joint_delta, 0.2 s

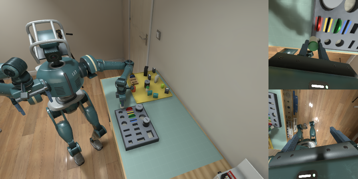R joints 158 40 -120 94 -41 106 -133, 355 -218 455, 0 0 -100, 0 -100 0, 110. L joints 56 69 -55 128 -97 100 113, 347 282 115, -1 0 -100, 85 -53 -1, 32. Torso joints 382. Base. Camera 1002 -220 984, -54 52 -66, 68 73 2

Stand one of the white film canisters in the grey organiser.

R500500500500501500500500 L507450461484464491529495 B500500500
